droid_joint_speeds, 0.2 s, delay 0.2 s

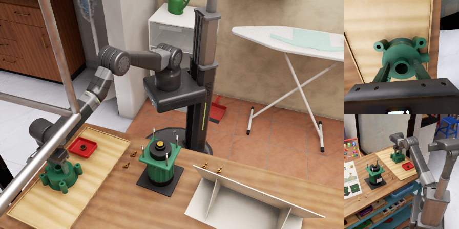R joints -35 72 32 0 75 -9, 695 372 77, 0 0 -100, 70 -71 0, 60. Torso joints 483. Base. Camera 552 1203 1037, -29 -68 -67, -92 38 2

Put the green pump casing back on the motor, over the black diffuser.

[0.00, -0.01, 0.01, 0.00, 0.00, 0.00, 0.82, 0.000, 0.000, 0.000, 0.00]
